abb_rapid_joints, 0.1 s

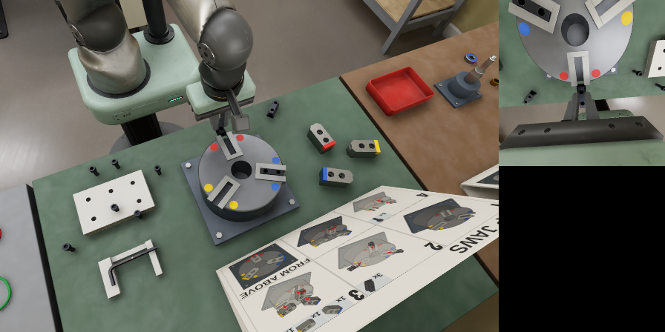R joints -23 4 0 121 3 59 22, 372 147 104, -9 0 -100, -1 -100 0, 11. Torso joints 430. Base. Camera 692 3 618, -36 27 -89, 45 89 9
MoveAbsJ [-22.9,4.5,-0.4,121.3,2.6,59.2,21.8], vmax, fine, tool0;
g_MoveTo 11.1;
Set_torso [429.9];
Set_base [0.0,0.0,0.0];

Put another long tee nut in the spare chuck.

MoveAbsJ [-22.5,5.0,-0.6,120.7,3.1,59.4,20.8], vmax, fine, tool0;
g_MoveTo 0.3;
Set_base [0.0,0.1,0.0];
